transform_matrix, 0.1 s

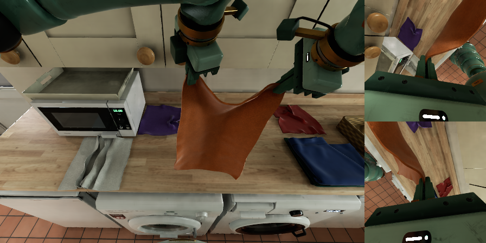R 415 -238 1400, 52 6 -85, 84 -20 50, 3. L 425 -20 1419, 40 5 -92, -85 -34 -39, 3. Base. Head 0 46. Camera 97 0 1607, 70 0 -72, 0 -100 0
right matrix: 0.143 0.845 0.516 0.415 0.978 -0.201 0.058 -0.238 0.153 0.496 -0.855 1.400; gripper: 0.003
left matrix: 0.331 -0.855 0.400 0.425 -0.939 -0.340 0.051 -0.020 0.093 -0.392 -0.915 1.419; gripper: 0.003
base: 0.000 0.000 0.000
head: 0.001 0.799

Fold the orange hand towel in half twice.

right matrix: 0.087 0.871 0.483 0.414 0.992 -0.119 0.036 -0.251 0.089 0.476 -0.875 1.404; gripper: 0.000
left matrix: 0.195 -0.886 0.421 0.418 -0.979 -0.200 0.033 -0.027 0.055 -0.419 -0.906 1.413; gripper: 0.000
